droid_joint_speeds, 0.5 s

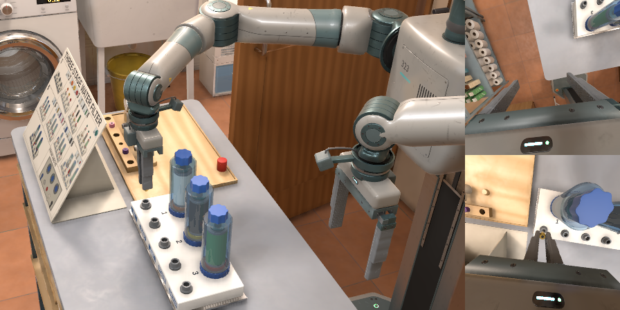R joints 90 26 -97 73 -88 84 42, 723 -174 116, -1 -1 -100, -8 100 0, 16. L joints -24 130 27 122 -59 70 -136, 468 354 306, 0 0 -100, 0 -100 0, 128. Torso joints 760. Base. Camera 1020 1113 1110, -31 -76 -57, -94 34 6

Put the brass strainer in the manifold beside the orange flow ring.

[-0.02, -0.01, -0.03, -0.01, -0.01, -0.05, 0.01, 0.93, -0.01, -0.01, -0.01, 0.00, -0.01, -0.01, 0.00, 0.00, 0.005, 0.000, 0.000, 0.000]
